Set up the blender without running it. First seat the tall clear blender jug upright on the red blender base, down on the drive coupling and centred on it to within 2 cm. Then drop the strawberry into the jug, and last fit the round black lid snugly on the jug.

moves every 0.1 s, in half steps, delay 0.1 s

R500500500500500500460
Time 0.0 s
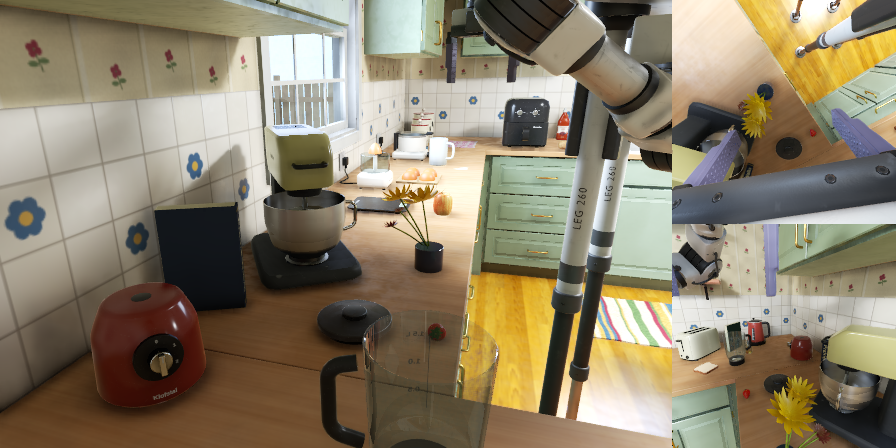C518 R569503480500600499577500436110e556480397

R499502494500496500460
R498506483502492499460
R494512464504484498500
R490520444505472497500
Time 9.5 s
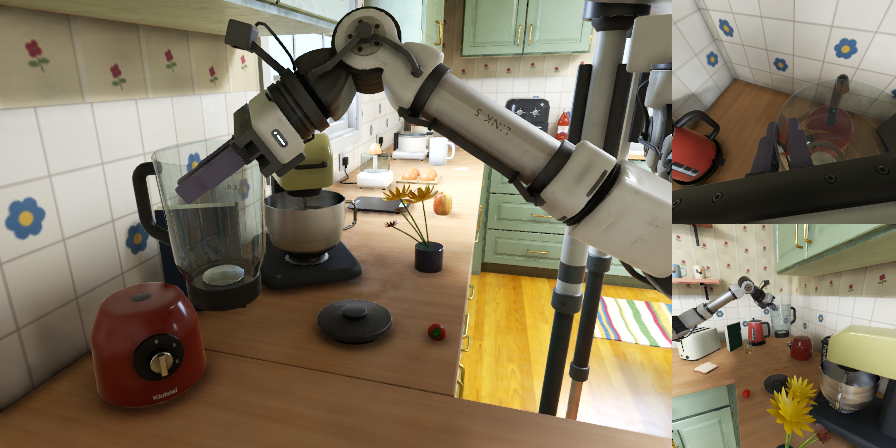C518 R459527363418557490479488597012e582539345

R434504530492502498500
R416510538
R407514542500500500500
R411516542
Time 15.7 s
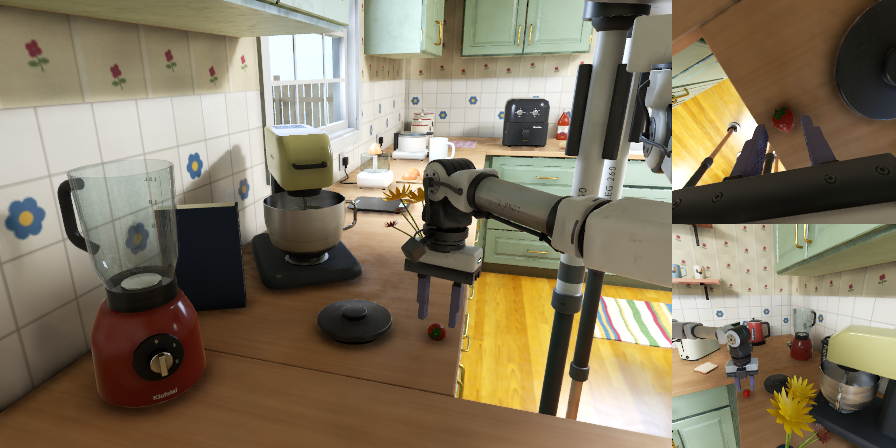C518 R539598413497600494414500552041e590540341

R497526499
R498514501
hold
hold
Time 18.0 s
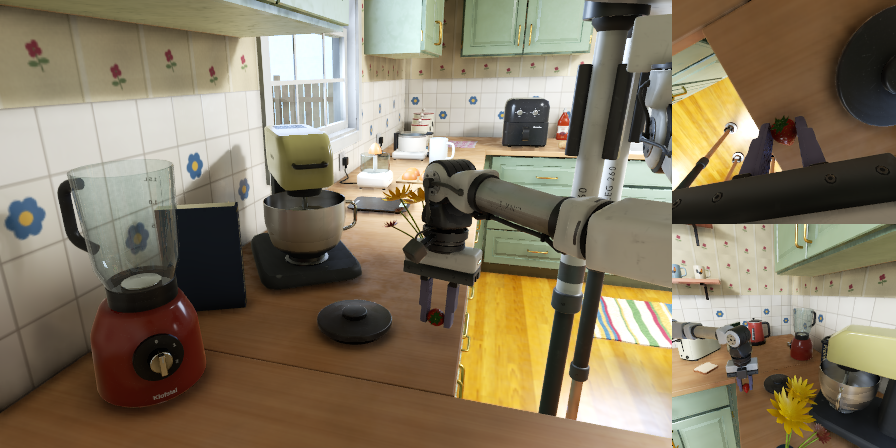C518 R538595413495600493413499550028e590538340

R435404481484520525500
R417410477480526529500
R409414475477528533500
R406416474476528536500
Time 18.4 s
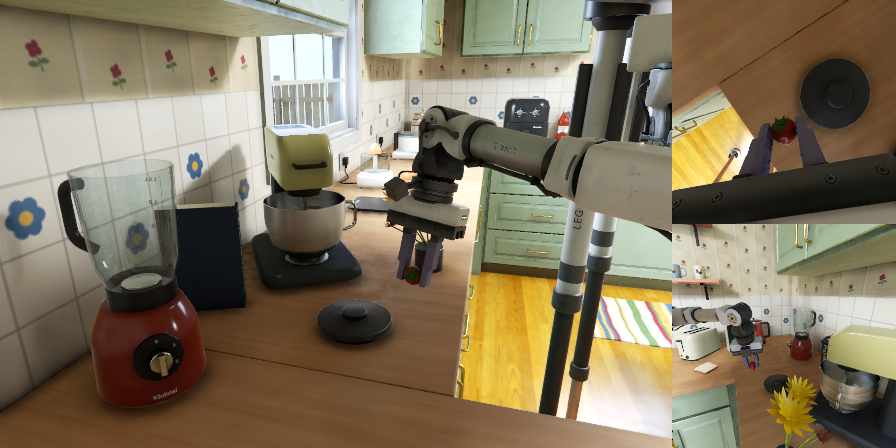C518 R525574409478596484422492562028e586525342

R404414475476530536500
R405414477476530536500
R405414477476528539500
R406412479476530539500
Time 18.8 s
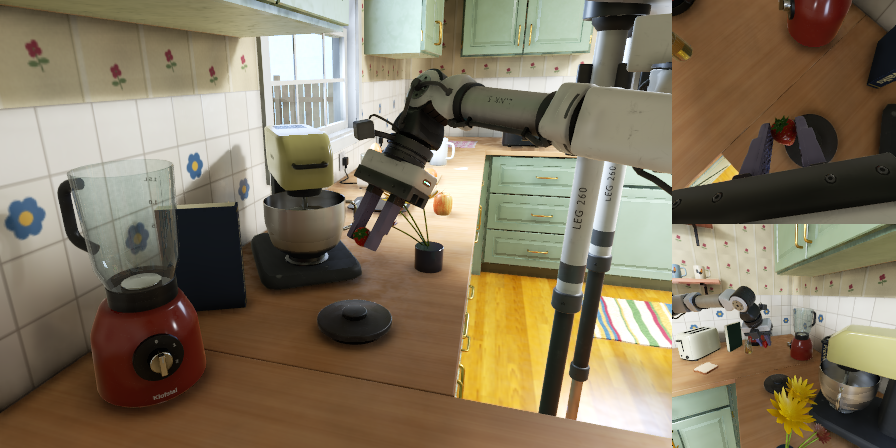C518 R504556404450583477441487580028e585514343

R406412479476530536500
R406412479476530536500
R407412481477528538500
R407414481478528535500
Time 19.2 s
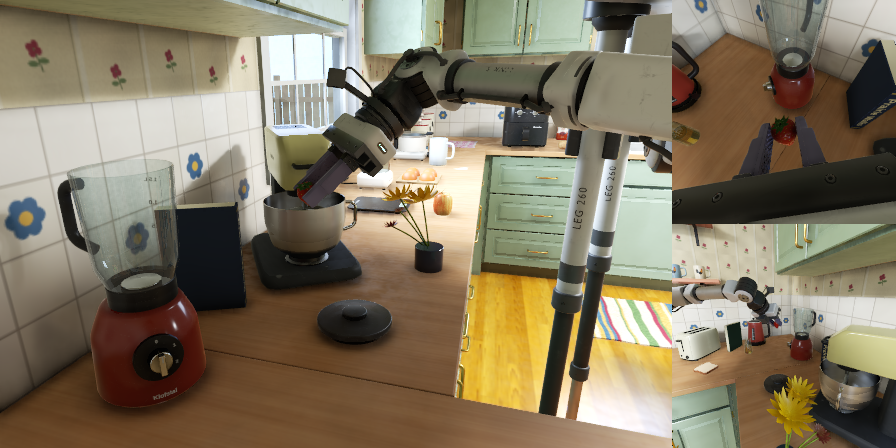C518 R484537400425563477464490593028e586508343

R401426482481524531500
R394442481484520525500
R387466482491514516500e458504528
R383486482496508509500e444502540
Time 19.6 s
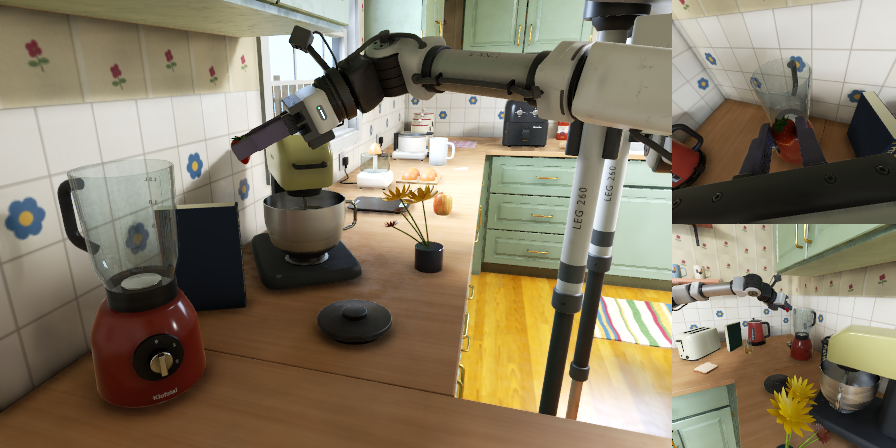C518 R463520396410542485482499598028e583507345

R384500484
R392512487
R414526488
R435536490
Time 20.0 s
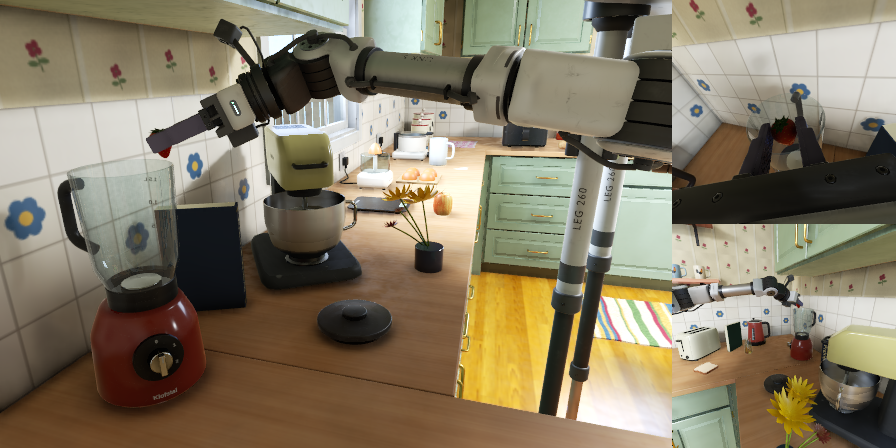C518 R439518393408538487486500599028e570509355

R458534494
R476528497
hold
R498506501
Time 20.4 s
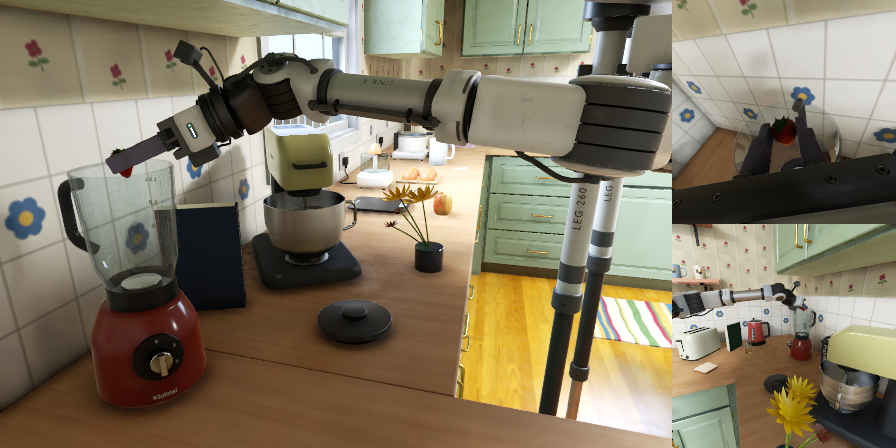C518 R428523391408537487486500599028e564513360

R500502500
hold
R500502500500500500516
hold
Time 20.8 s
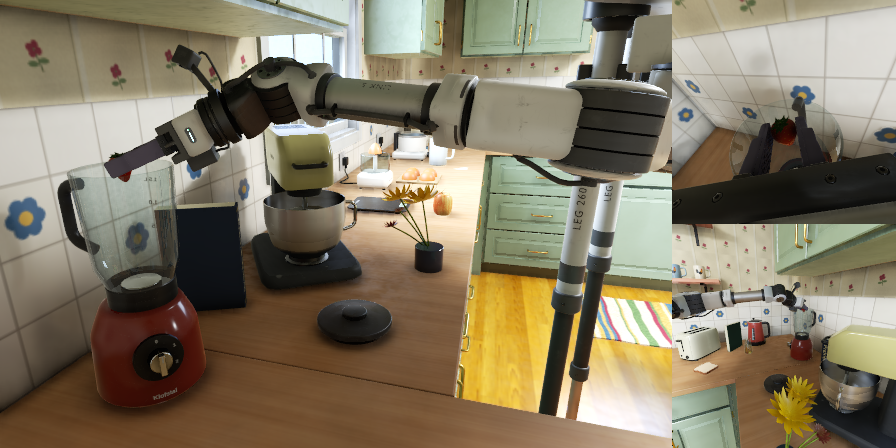C518 R428524391408537487486500599028e564513361

hold
hold
hold
hold
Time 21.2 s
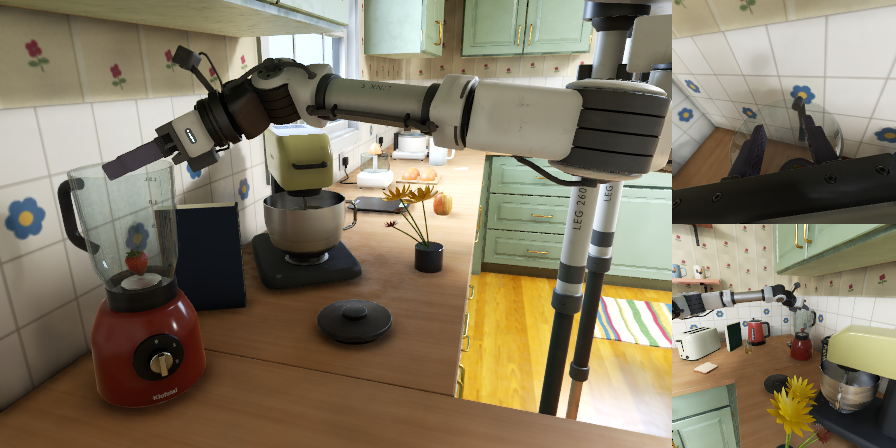C518 R428524391408537487486500599044e564513361

hold
hold
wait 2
R502498499
R510492501
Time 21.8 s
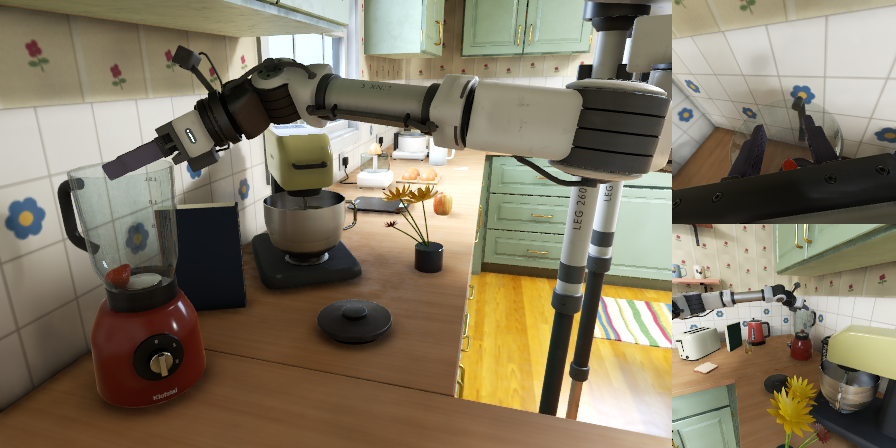C518 R428524391408537487486500599044e564513361

R522484502
R541472505
R563466506
R590472514500502500500e554474454
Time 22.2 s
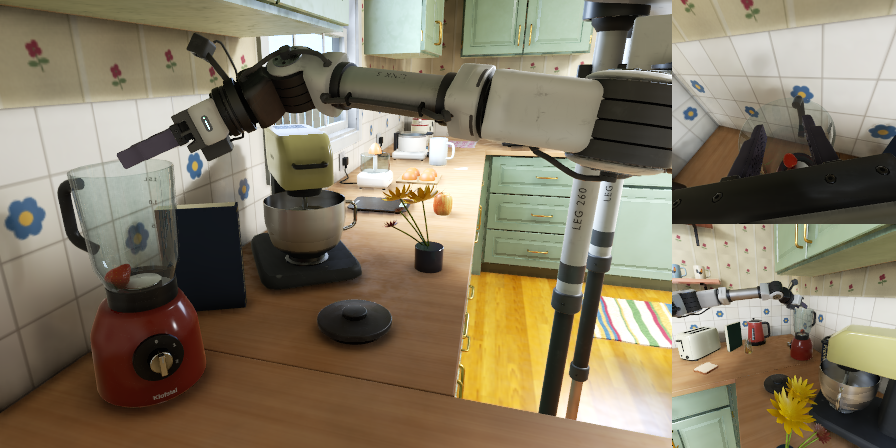C518 R435520392408537487486500599044e567511358

R608488518500504500500e567480447
R612520525500512500500
R605548533501522502500
R595568539501532502500
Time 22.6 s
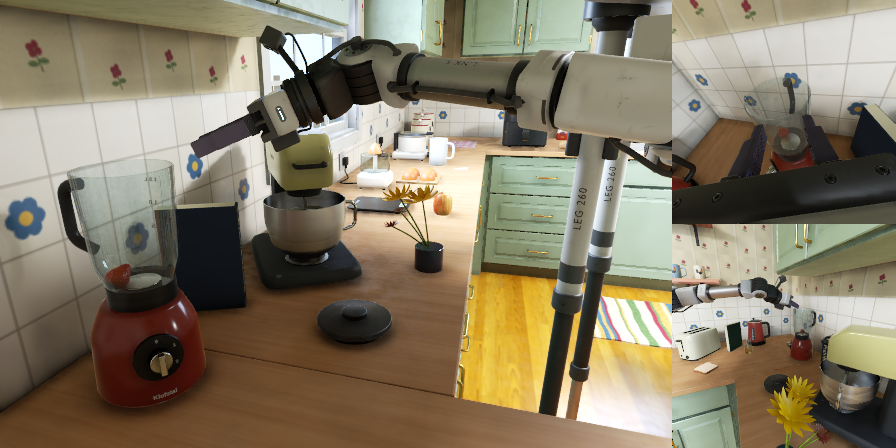C518 R457521397407537493492500600044e581509346

R588580543501538502500e573552455
R584586545501540502500e573552462
R582590546501542502500e573554467
R582590546501542502500
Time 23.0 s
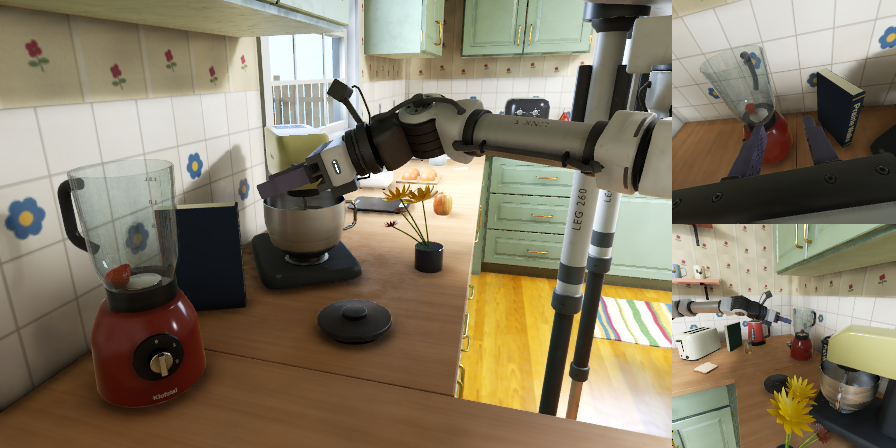C518 R476539405409536518519500598044e596520336

R585588547501542502500e568532478
R585590547501542502500e559520486
R583592543501540502500e551508488
R580594541501538502500e541512491
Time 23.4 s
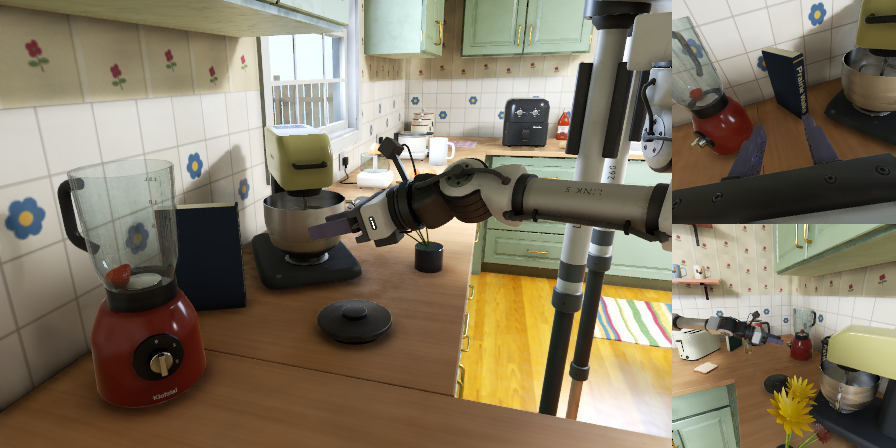C518 R494558415418535545548500588044e611529332

R573594537501536502500e527510494
R550586525501524502500
R528578514500514500500
R511558508
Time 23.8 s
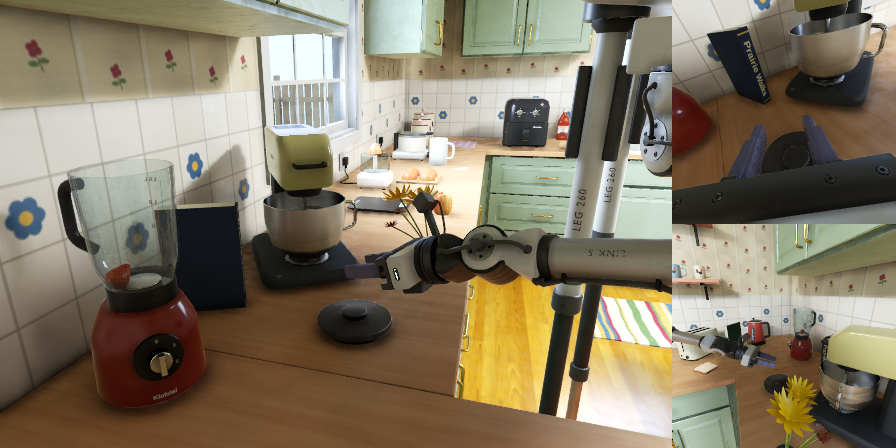C518 R506576420428534560564500577044e617534331

R502536504
R500518500
hold
hold
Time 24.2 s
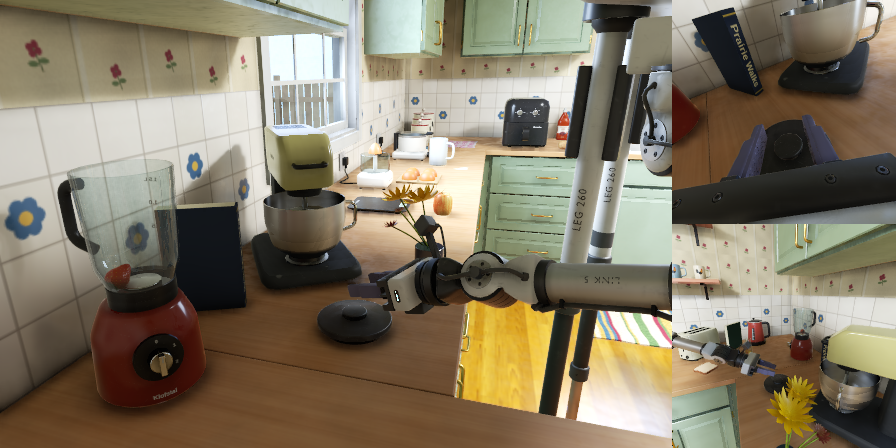C518 R508585421430534562566500575044e617538331

hold
R496506502500500500519
R491514505
R486528508
R484540509
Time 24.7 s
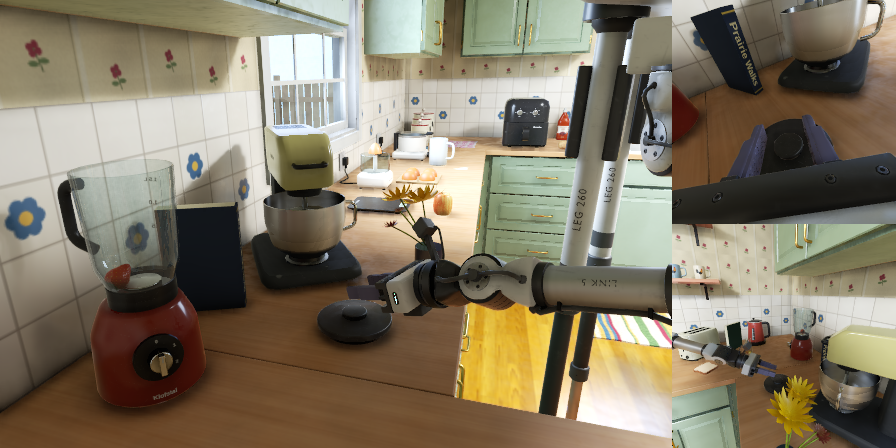C518 R507586422430534562566500575044e616540332

R486542508
R490538503
R496530502
R500520500
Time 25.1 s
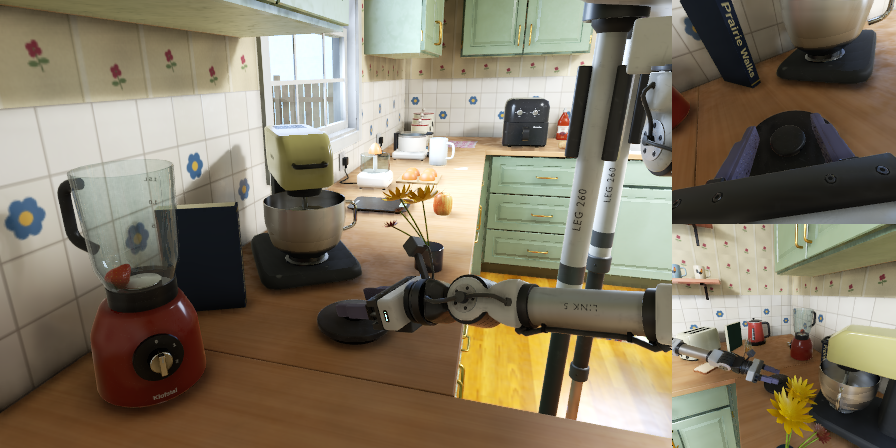C518 R504595423430534563567500575063e613547334

R500510500
hold
R500500500
hold
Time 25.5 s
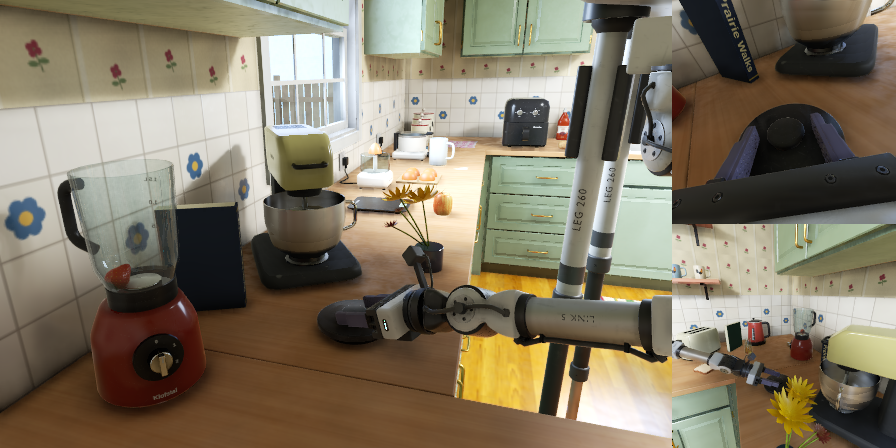C518 R504598423430534562567500575063e613549334

R500500500500500500460
R500500500500500500460
R500500500500500500460
hold
R500500500500500500460
R500500500500500500490
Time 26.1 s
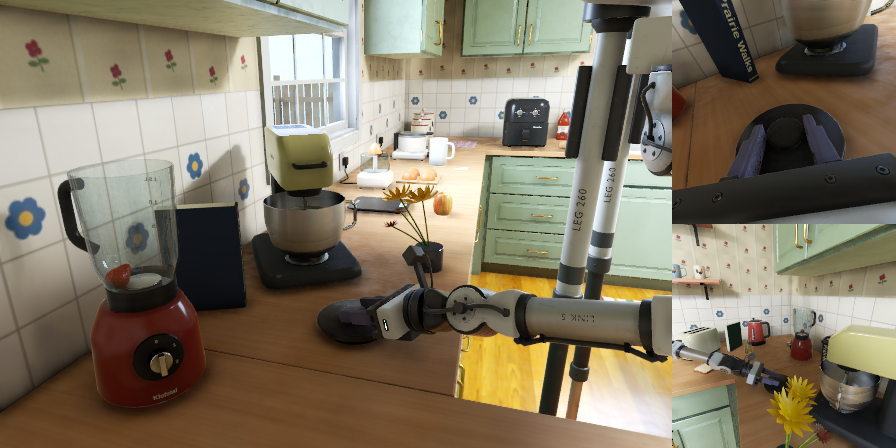C518 R504598423430534562567500575045e613549334

R500500500500500500490
R500500500500500500490
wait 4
R499488498500498500500
R499474498500496500500
R498450496500492500500
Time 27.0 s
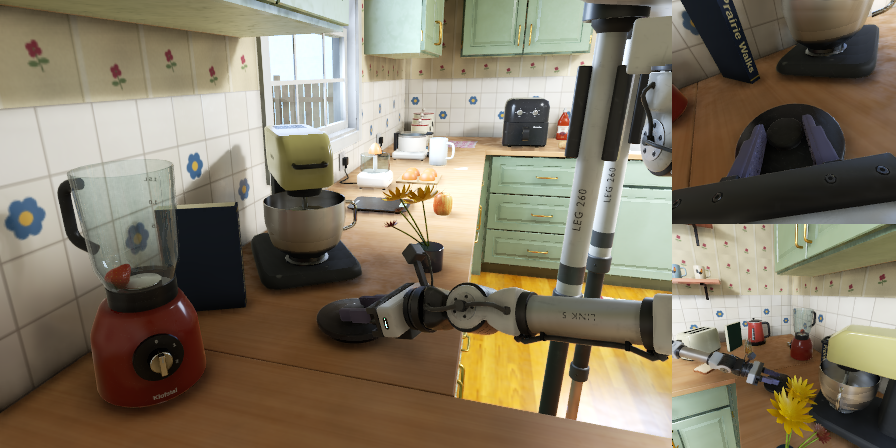C518 R504596423429535562566500575044e613549334

R493428492500486500500
R485406485501478502500
R476392477501472502500
R464388467500468500500
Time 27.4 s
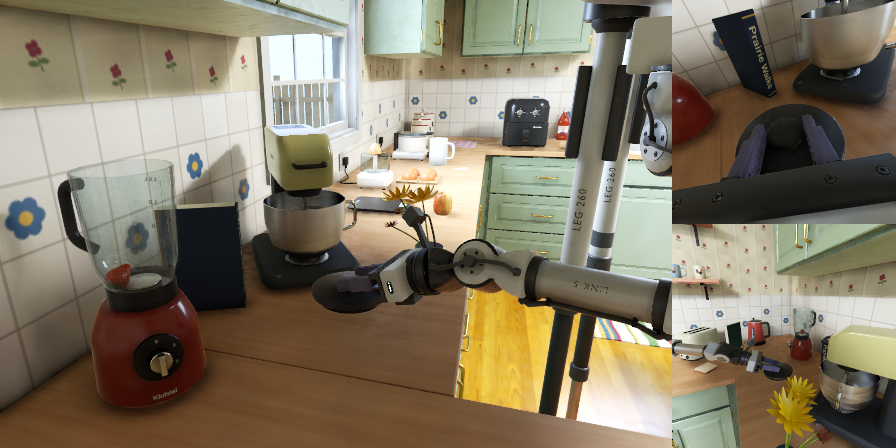C518 R502580421422534552556500583044e618552334

R455392461500466500500e470512512
R451394456500464500500e455496509
R447396454500464500500e441486510
R448398456500462500500e431472508
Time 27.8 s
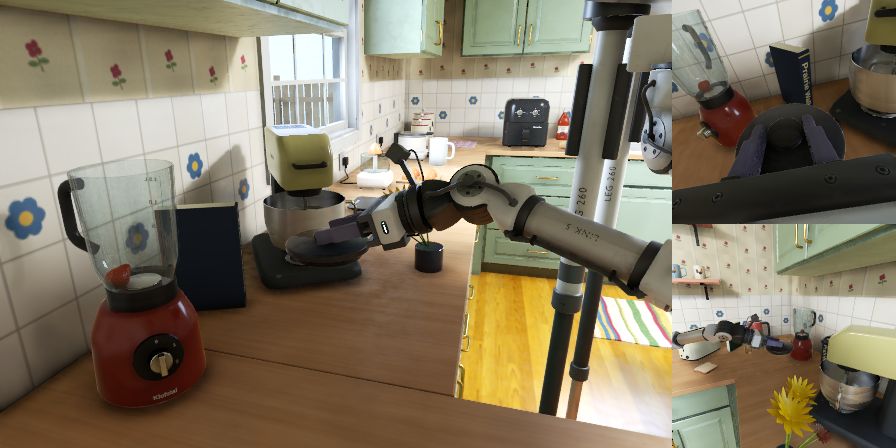C518 R492556413412535531533500594044e613554336

R447398454500462500500e427454508
R448396456500464500500e426440511
R446398457500464500500e429430512
R443402458500466500500
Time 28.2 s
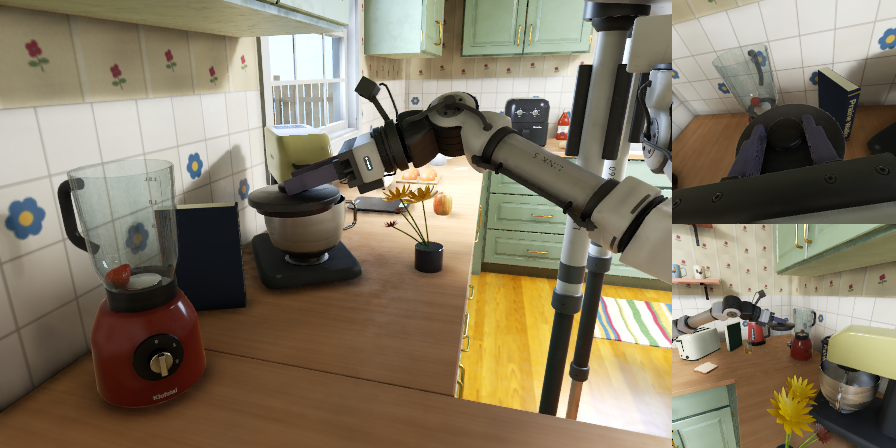C518 R481533404406535506507500600044e598545338

R439410460500468500500
R435432470500478500500
R436458478498488501500
R449478487
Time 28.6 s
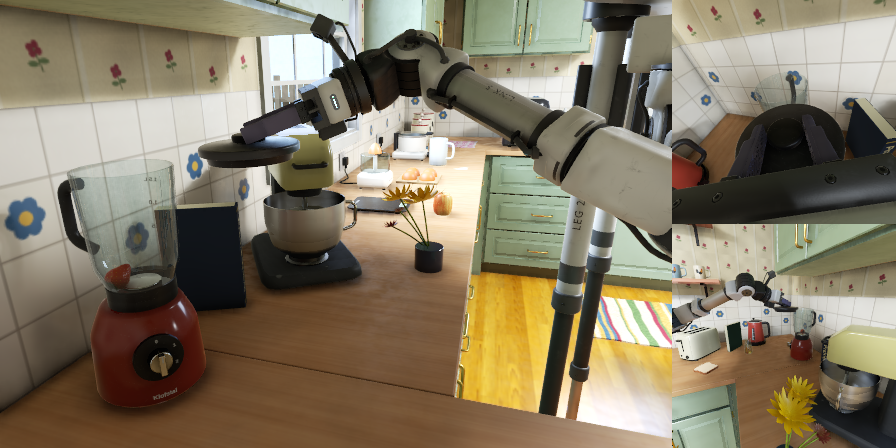C518 R469517397407535489488499599044e583531343

R467490493
R485496497
hold
hold
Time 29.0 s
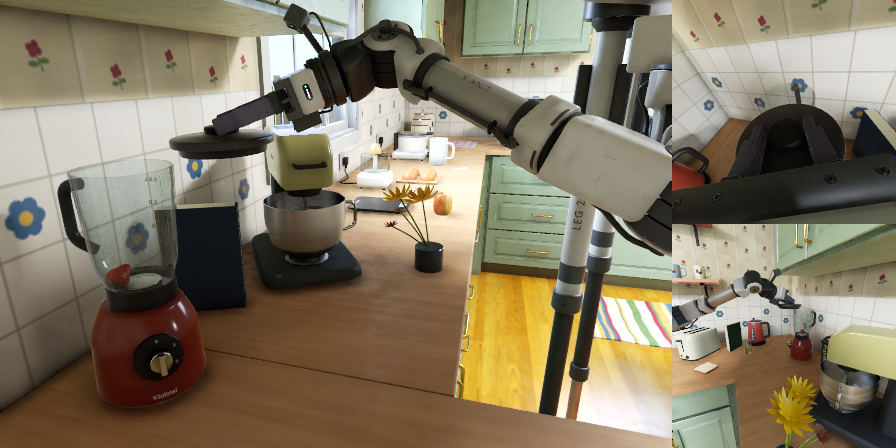C518 R461513395407534487486500599044e579528346

hold
R490500499
R476502497
R463502495
R455502493
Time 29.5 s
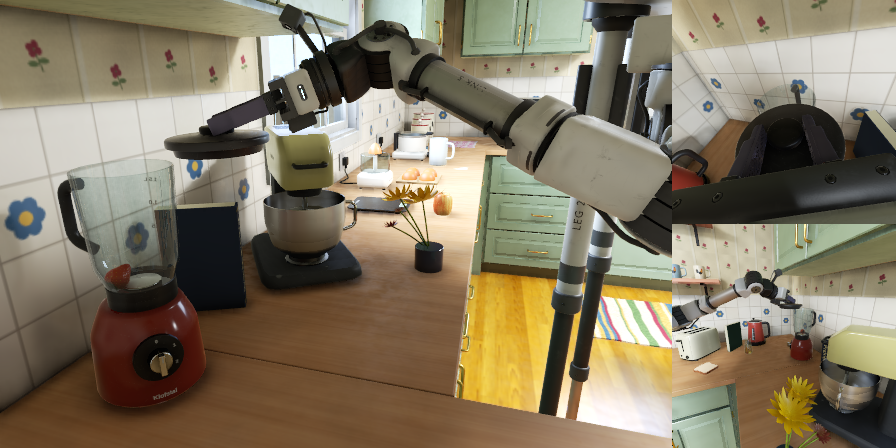C518 R459513395407534487486500599044e577528347

R450502493
R450504493
R450504496
R450502493
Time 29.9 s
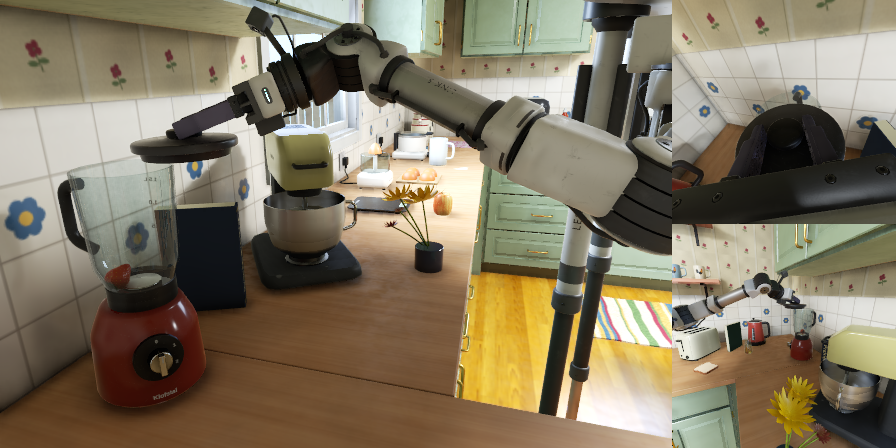C518 R449514393407534487486500599044e572527351

R450502493
R451504495
R451504495500500500500
R452502492
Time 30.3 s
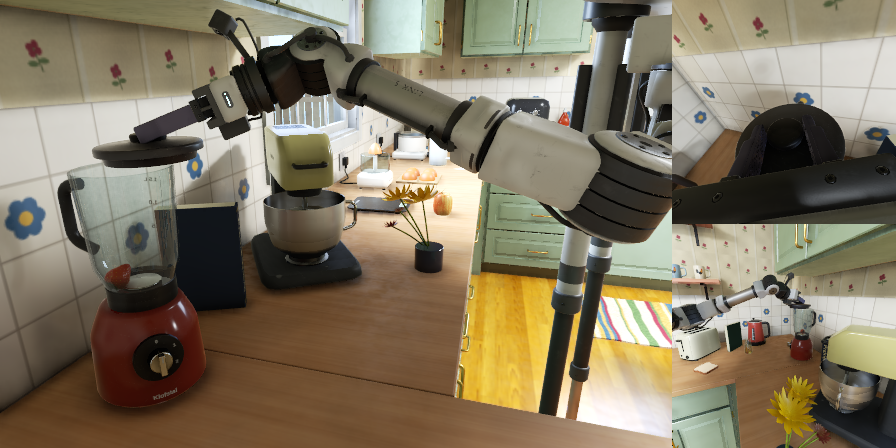C518 R438514392407534487486500599044e566526357

R460500494
R471502498
R486504499
R496508500
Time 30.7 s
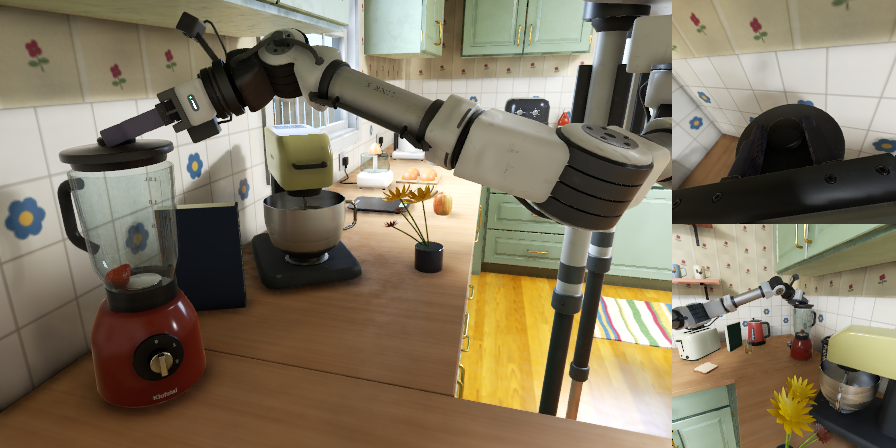C518 R429515391407534487486500599044e562525362

R499510498
R500512500
R502514499
R500520500e504498495
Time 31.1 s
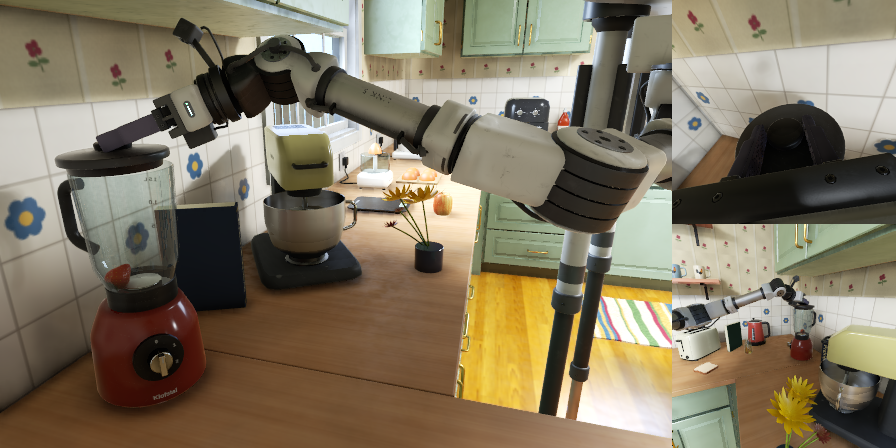C518 R428516391407534487486500599044e562526362

Re500498500
hold
hold
R500512500
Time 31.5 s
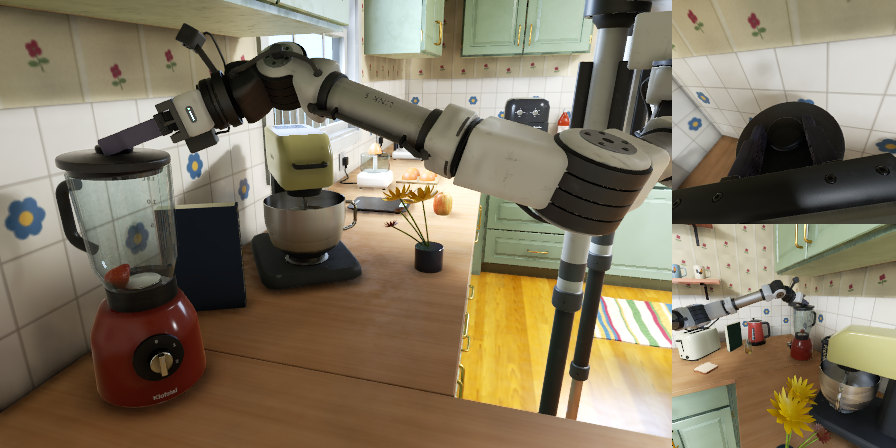C518 R429517391406533487486501599044e562526362

hold
hold
R497516499
R495522498
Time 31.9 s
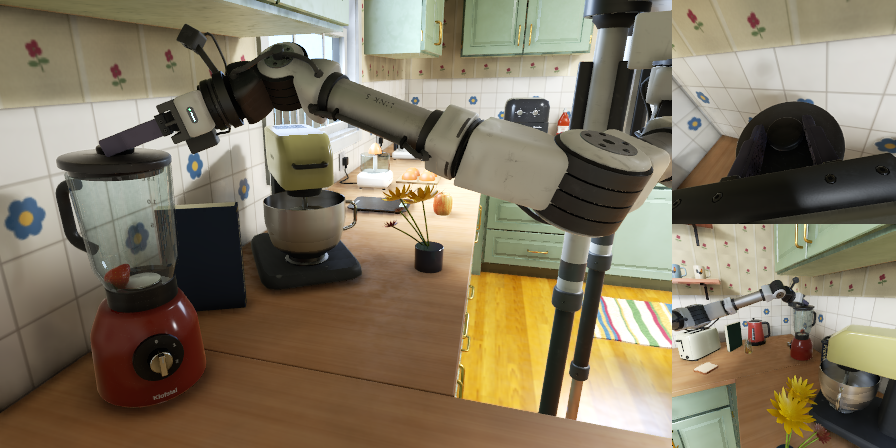C518 R429517391406532487486500599044e562527362

R495526498
R492532498
R489536497
R488540495
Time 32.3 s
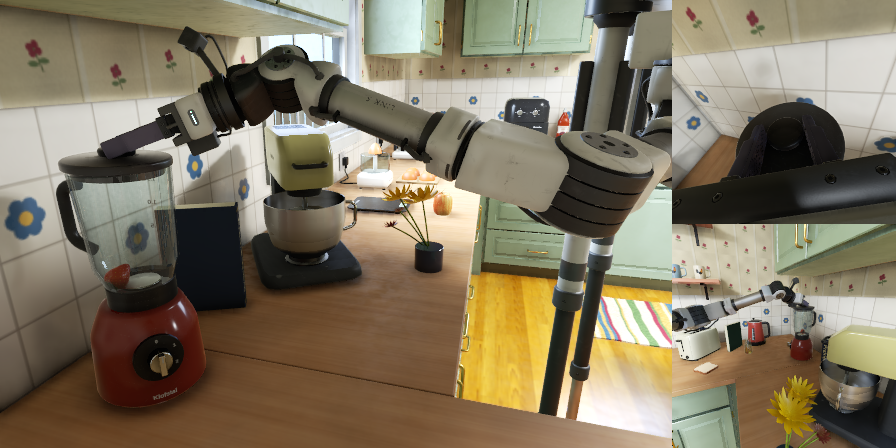C518 R429518391406533487486500599044e562527362

R489540497
R488544495
R486548496
R484552495
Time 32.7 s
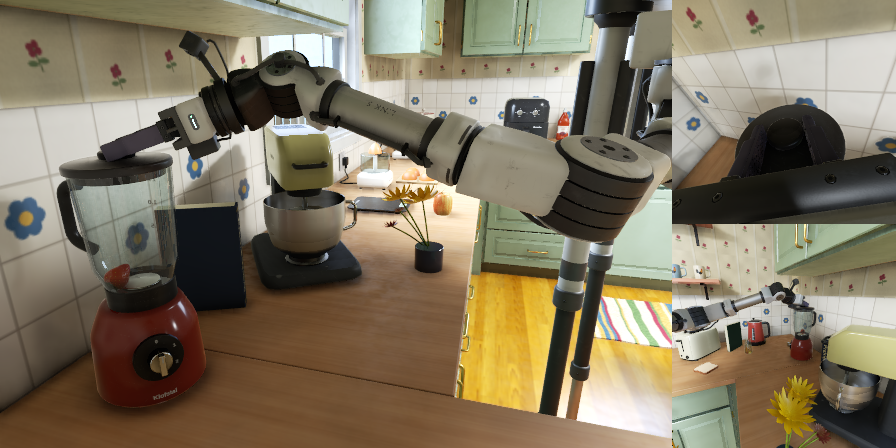C518 R429519391406531487486500599044e562529362

R484554495
R484556495
R484558495
R484560495
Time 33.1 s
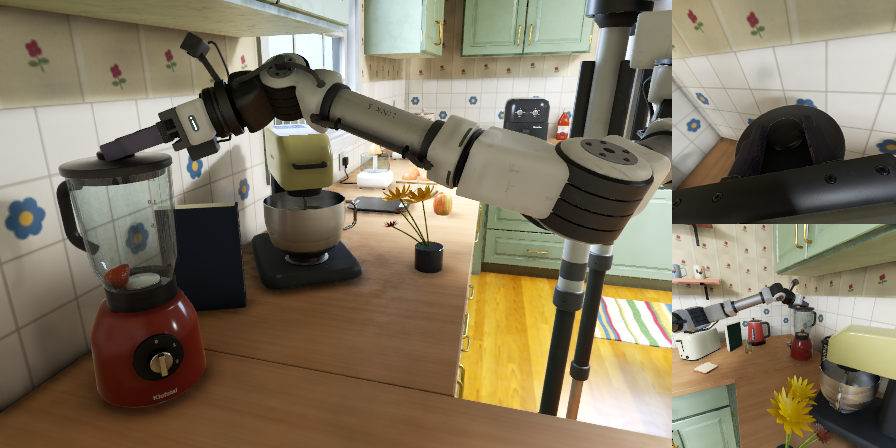C518 R429519391405530487486500599044e562529362

hold
hold
R484562495
hold
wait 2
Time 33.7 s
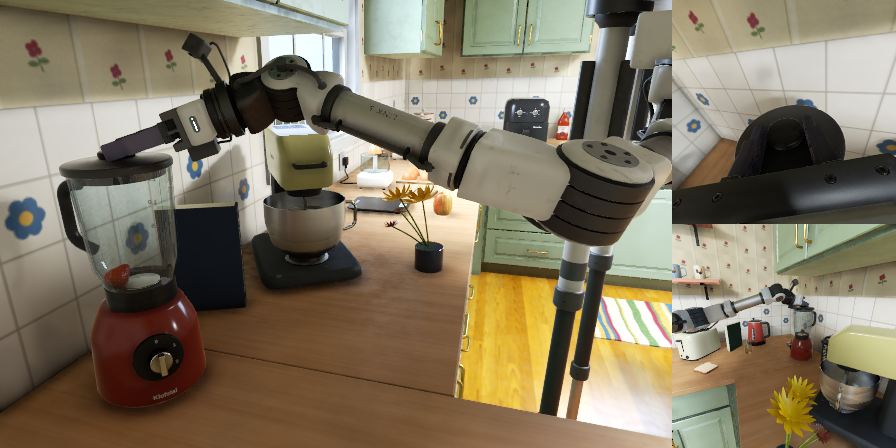C518 R429519391405529487486500599044e562530362

R481562495502498487519
hold
hold
R484562495
hold
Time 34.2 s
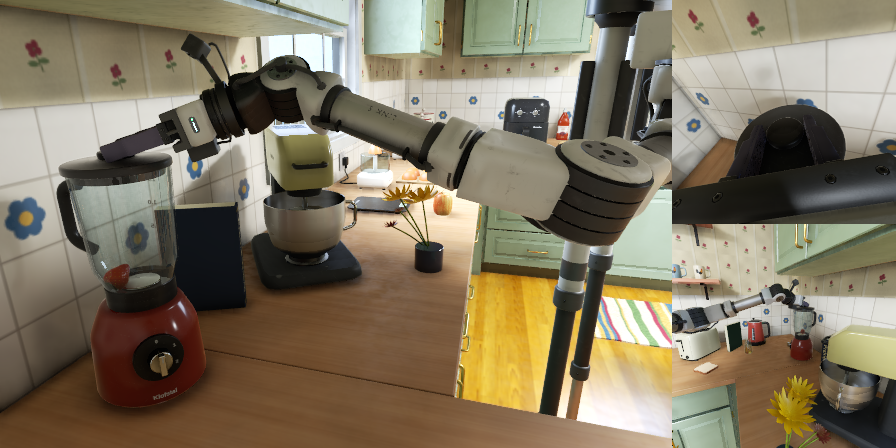C518 R429519391405529487486500599046e562530362

hold
hold
hold
R491552496
R494544497
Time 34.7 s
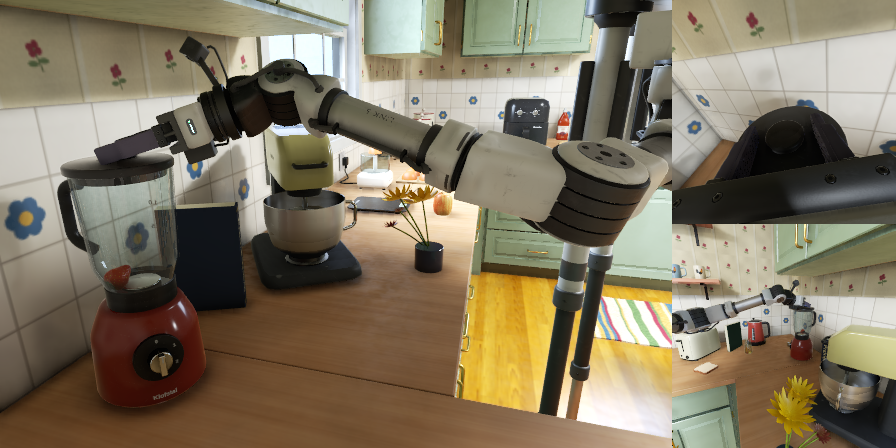C518 R428520391405528486486501599063e562530362

R496528497
R501510497
R513498499
R531494503
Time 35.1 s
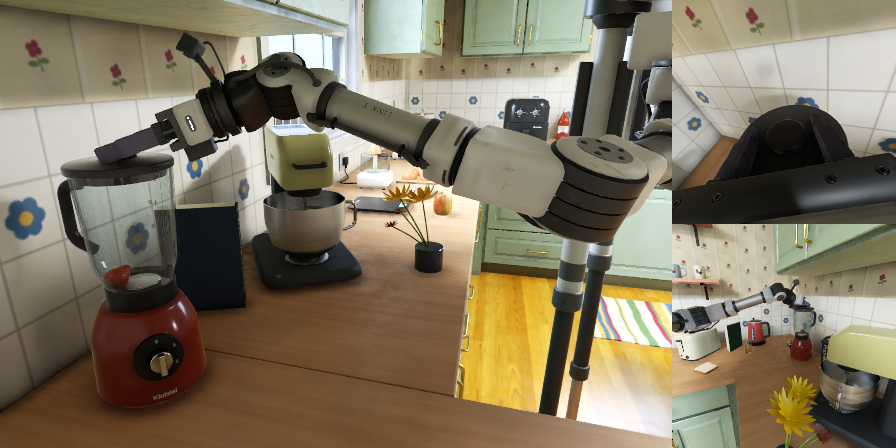C518 R428520391406532486486501599063e562528362

R552492508
R574496509
R586498512
R595500514
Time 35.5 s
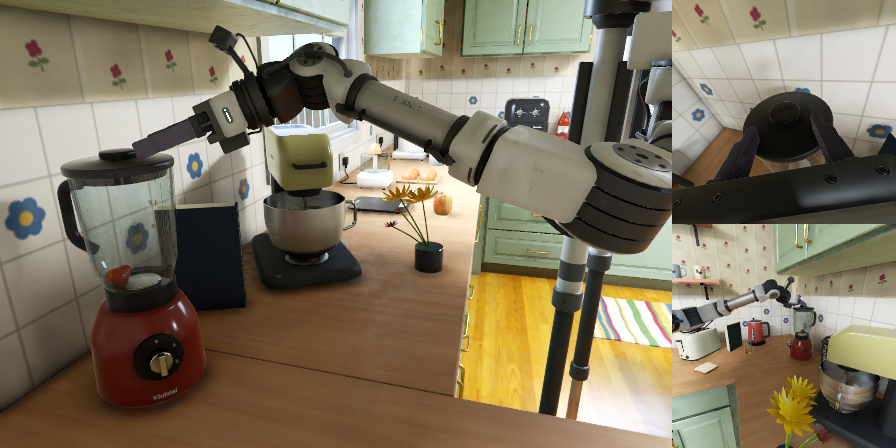C518 R441519392407534486486500599063e567529356

R592498513e547506460
R579498511
R559500508
R538502506
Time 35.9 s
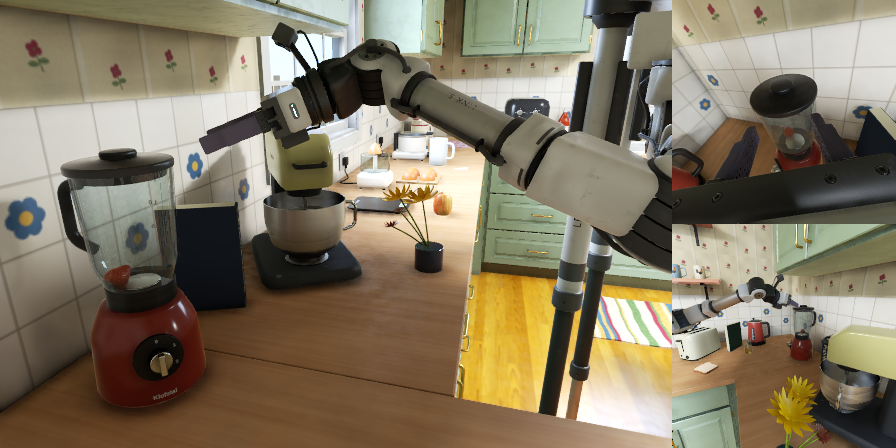C518 R459518395407534486486500599063e577531348

R520502503500500500500
hold
R502500499
hold
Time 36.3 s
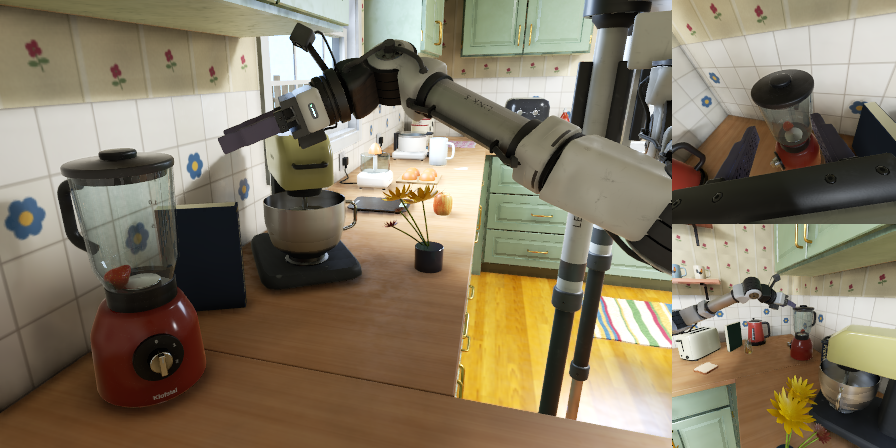C518 R463519396407534486486500599063e580532346

hold
hold
hold
hold
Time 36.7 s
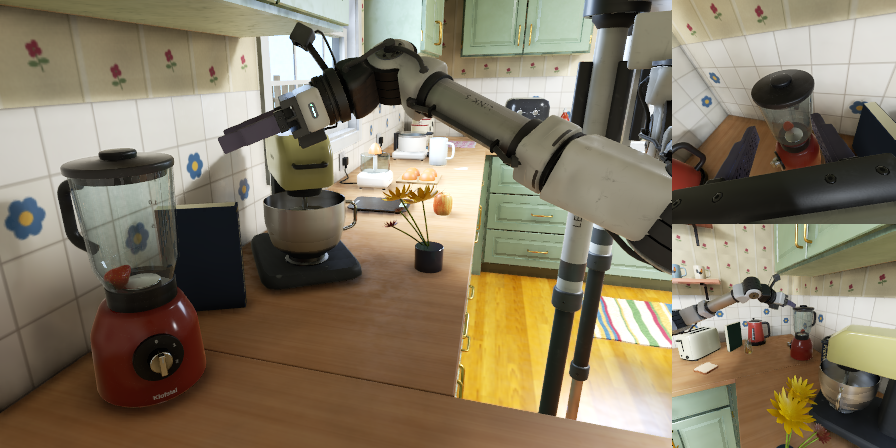C518 R463519396407534486486500599063e580532346

hold
hold
hold
hold
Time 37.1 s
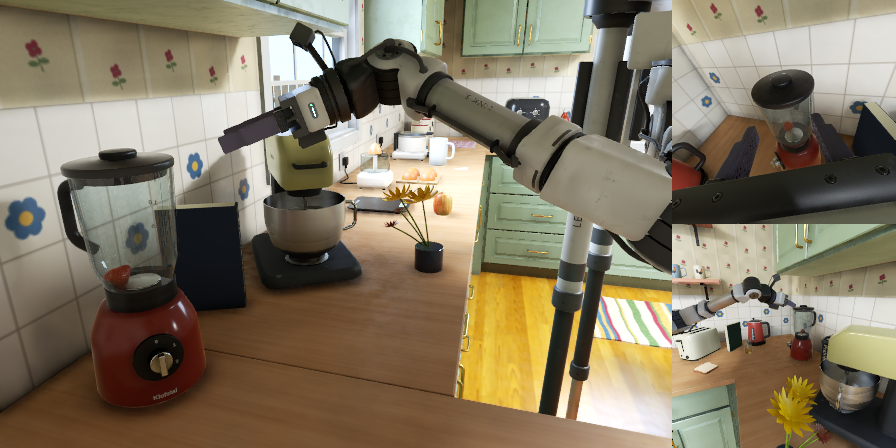C518 R463519396407534486486500599063e580532346

done
